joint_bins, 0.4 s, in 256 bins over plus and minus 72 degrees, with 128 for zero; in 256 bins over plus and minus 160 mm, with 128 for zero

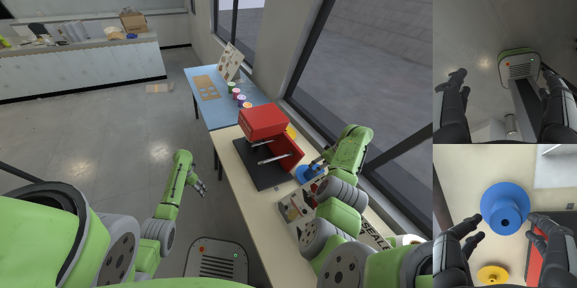R joints 31 31 35 31 139 120 -8, 567 -486 913, 0 0 -100, -45 89 0, 77, tips 19 -47 147, 18 47 147, -18 47 147, -18 -47 147. L joints 3 -25 59 58 52 -130 125, 389 190 794, -20 -10 -98, -15 -98 13, 126, tips 18 74 147, 18 -74 147, -18 -74 147, -18 74 147. Torso joints 754. Base. Camera 108 9 1594, 61 9 -78, 14 -99 0

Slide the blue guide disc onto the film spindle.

128 129 122 128 131 122 131 157 128 128 128 128 128 128 128 128 128 128 128 128 128 128 128 128 128 128 128 255 128 128 128 128 128 128 128 128 128 128 128 128 128 128 128 128
